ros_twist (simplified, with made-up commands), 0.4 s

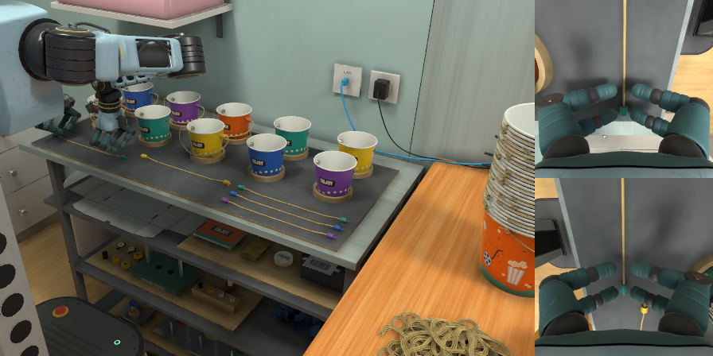R 355 16 28, 1 9 -100, 100 0 0, 15, tips 19 -15 109, 19 15 109, -19 16 109, -19 -15 109. L 355 236 28, 0 -9 -100, -100 0 0, 15, tips 19 16 109, 19 -15 109, -19 -16 109, -19 16 109. Base. Camera -575 -1047 707, 75 44 -50, 51 -86 1

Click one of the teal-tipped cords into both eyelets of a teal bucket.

right_twist: {linear: {x: 0.002, y: 0.001, z: -0.048}, angular: {x: 0.02, y: 0.02, z: -0.02}}
right_gripper: {position: 0.015}
right_thumb: {thumb_x: 0.000, thumb_y: 0.000, thumb_z: 0.000}
right_index: {index_x: 0.000, index_y: 0.000, index_z: 0.000}
right_middle: {middle_x: 0.000, middle_y: 0.000, middle_z: 0.000}
right_ring: {ring_x: 0.000, ring_y: 0.000, ring_z: 0.000}
left_twist: {linear: {x: 0.002, y: -0.003, z: -0.048}, angular: {x: 0.00, y: 0.01, z: 0.03}}
left_gripper: {position: 0.015}
left_thumb: {thumb_x: 0.000, thumb_y: 0.000, thumb_z: 0.000}
left_index: {index_x: 0.000, index_y: 0.000, index_z: 0.000}
left_middle: {middle_x: 0.000, middle_y: 0.000, middle_z: 0.000}
left_ring: {ring_x: 0.000, ring_y: 0.000, ring_z: 0.000}
cmd_vel: {linear: {x: 0.000, y: 0.000}, angular: {z: 0.000}}
